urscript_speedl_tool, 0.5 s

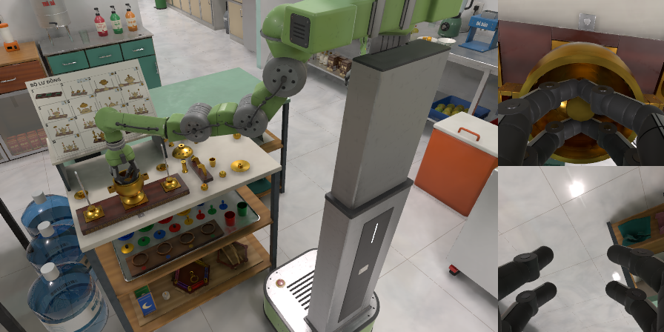R 487 667 1460, -3 97 24, -99 0 -13, 45, tips 18 -31 147, 18 31 147, -18 30 147, -18 -31 147. L -470 775 942, 0 100 0, 80 0 60, 0, tips 19 2 145, 18 -7 147, -18 -4 145, -18 5 146. Base. Camera 901, -2 61 79, 100 3 0

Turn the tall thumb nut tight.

speedl(in_tool([0.000, 0.000, 0.000, 0.00, 0.00, 0.00]), a=5) # right
rq_move(162) # right
set_thumb([0.000, 0.000, 0.000]) # right
set_index([0.000, 0.000, 0.000]) # right
set_middle([0.000, 0.000, 0.000]) # right
set_ring([0.000, 0.000, 0.000]) # right
speedl(in_tool([-0.002, 0.002, -0.032, -0.02, -0.03, -1.56]), a=5) # left
rq_move(231) # left
set_thumb([0.000, 0.047, 0.020]) # left
set_index([0.000, -0.063, 0.031]) # left
set_middle([0.000, -0.061, 0.029]) # left
set_ring([0.000, 0.062, 0.031]) # left
set_base([0.000, 0.000, 0.000])
